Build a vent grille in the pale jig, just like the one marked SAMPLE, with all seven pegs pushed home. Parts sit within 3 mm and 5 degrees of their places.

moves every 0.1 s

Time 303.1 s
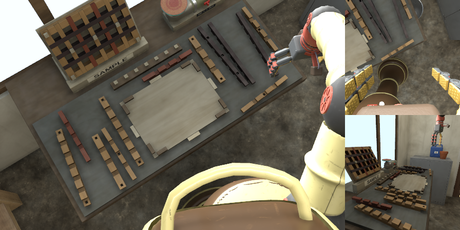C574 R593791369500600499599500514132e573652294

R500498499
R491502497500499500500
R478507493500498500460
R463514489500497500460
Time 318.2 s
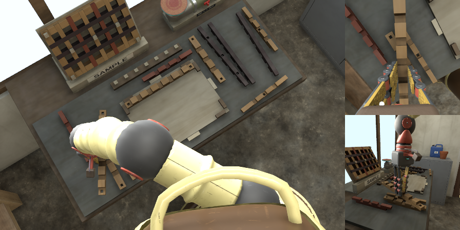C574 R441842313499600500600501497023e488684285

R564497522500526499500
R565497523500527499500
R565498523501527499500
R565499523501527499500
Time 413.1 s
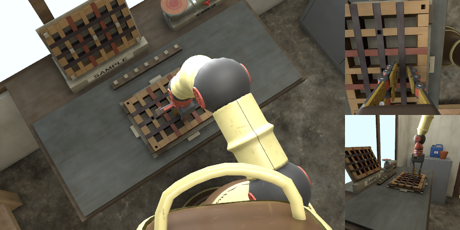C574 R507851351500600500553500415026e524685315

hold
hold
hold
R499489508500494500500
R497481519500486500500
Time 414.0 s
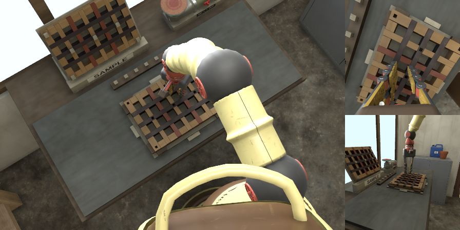C574 R502844374500600499590499456026e525686321

R489497557501459500500
R489497556501459500500
R489499554501460500500
R489501554501461501500
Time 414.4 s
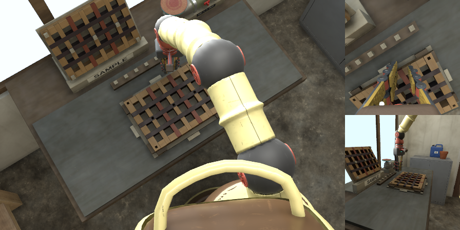C574 R497844398501600499599499513026e524696331

R491504548501465501500
R493505541501470501500
R495507527501479500500
R497506516502487500500
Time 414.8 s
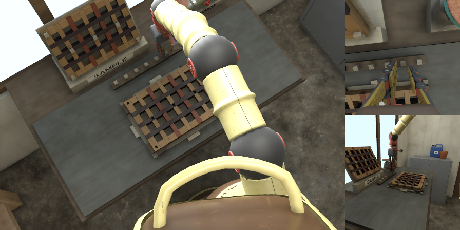C574 R494848413501600498587500549026e523708339

R499503506502494500500
R500499501
hold
hold
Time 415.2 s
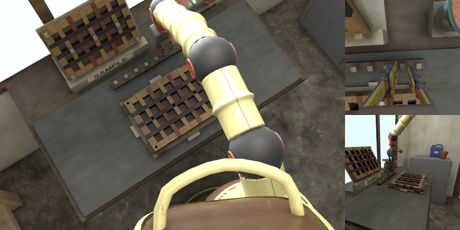C574 R493848415501600500585500552026e523710340

R501505500500500501500
R501511500
R502511499
R501507499500500500475
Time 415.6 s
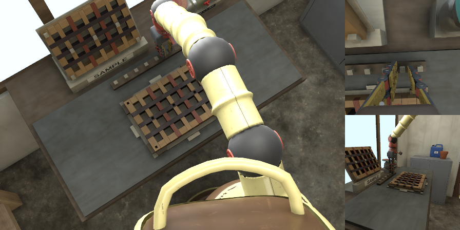C574 R493853415500600499585500552026e522713341

R502503498
R501501498
R501499499
hold
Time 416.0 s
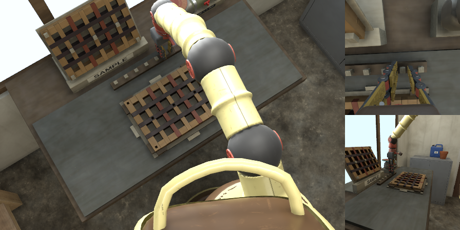C574 R493854415500600499585500552022e522714341

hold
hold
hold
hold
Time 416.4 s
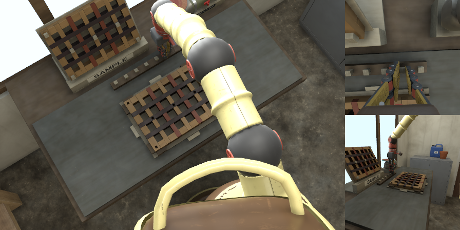C574 R493854415500600499585500552014e522714341

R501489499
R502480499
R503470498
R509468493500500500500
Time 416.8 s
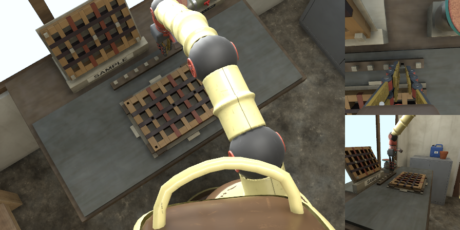C574 R494846414500600500585500552014e523709339

R525471485
R542481475499499500500
R548490472
R542495475
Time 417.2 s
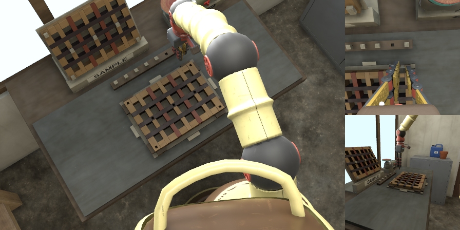C574 R510839405499600500585501553014e531696334

R529500482
R517503489
R508502495
hold
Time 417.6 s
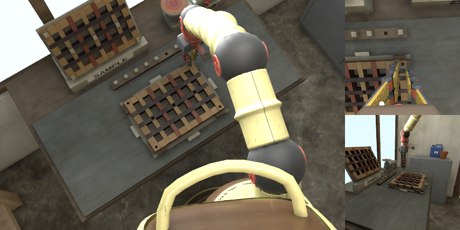C574 R516840401500600499585500553014e535693333

hold
R502498498
hold
hold
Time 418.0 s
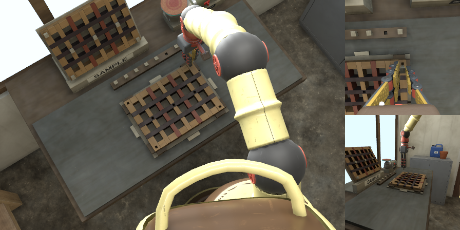C574 R516840401500600499585500553014e535693333

hold
R501499499
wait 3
R502507499499500500500
R501515500
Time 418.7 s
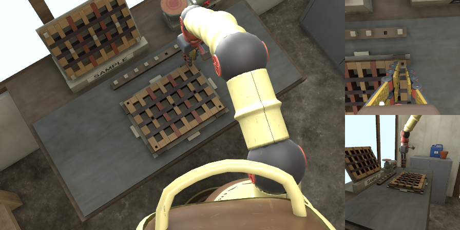C574 R516841401500600499585501553014e535694333

R501516500
R501509501
R501506498
R502506497
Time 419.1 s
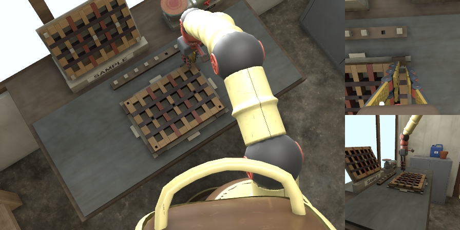C574 R516847401500600498585501553014e535698336

R501506498
R501506499
R501507499
R502507499
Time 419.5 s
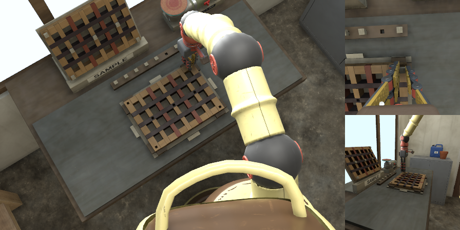C574 R516850401500600498585501553014e534700337

R501503500
hold
hold
R501500499500500500514
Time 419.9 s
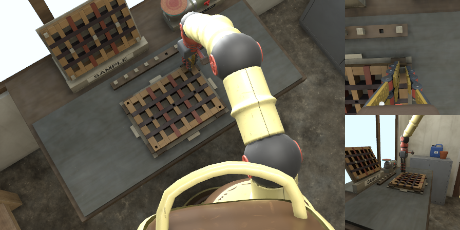C574 R516851401500600498585501553014e534701337

R501500499500500500509
hold
hold
hold
hold
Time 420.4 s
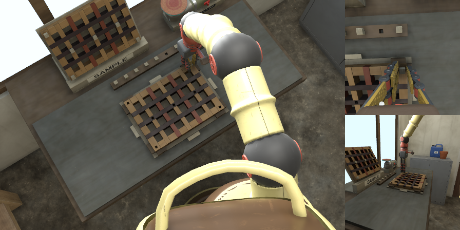C574 R516851401500600498585501553022e534701337

hold
hold
hold
hold
R499487502
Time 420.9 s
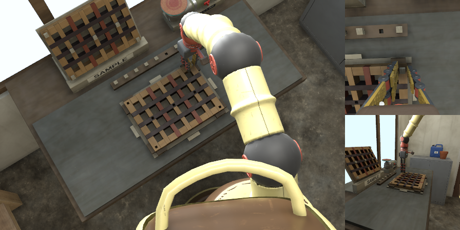C574 R516851401500600498585501553023e534701337

R495476508500500500504
R484476524
R475488537501500500500
R473499541
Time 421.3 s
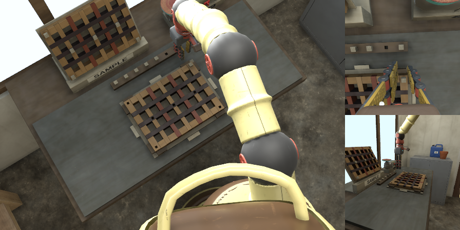C574 R509844412501600499585500553026e532702338

R477504535
R487507521501500501500
R495508508502500501500
R500504500
